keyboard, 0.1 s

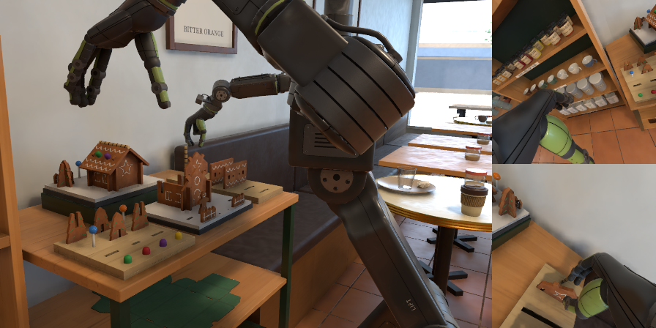R -180 278 1548, 0 100 -1, -84 1 54, 27, tips 15 26 124, 23 68 126, 7 68 125, -10 40 66, -22 39 60. L -171 48 609, 0 100 0, 98 0 -21, 96, tips 15 12 123, 21 -106 124, 4 -106 125, -13 -107 122, -28 -104 102. Base. Camera 1236, 1 22 97, 100 -2 0

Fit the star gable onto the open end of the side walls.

R> a1 f6 w6
